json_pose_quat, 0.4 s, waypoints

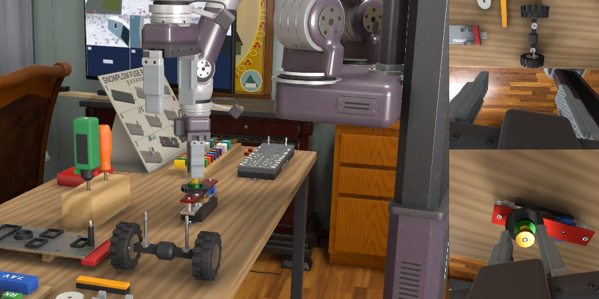R 316 149 110, 0 0 -100, 59 -80 0, 35. L 198 460 310, 0 0 -100, 0 -100 0, 94. Base. Camera -306 1345 461, 41 -89 -22, -91 -42 2
{"right": {"position": [0.316, 0.149, 0.110], "rotation": [0.000, -0.950, -0.313, 0.000], "gripper": 0.035}, "left": {"position": [0.198, 0.460, 0.310], "rotation": [0.001, 1.000, 0.000, -0.001], "gripper": 0.094}, "base": [0.000, 0.000, 0.000]}

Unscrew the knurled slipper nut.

{"right": {"position": [0.316, 0.149, 0.109], "rotation": [-0.001, -0.995, 0.102, 0.001]}}
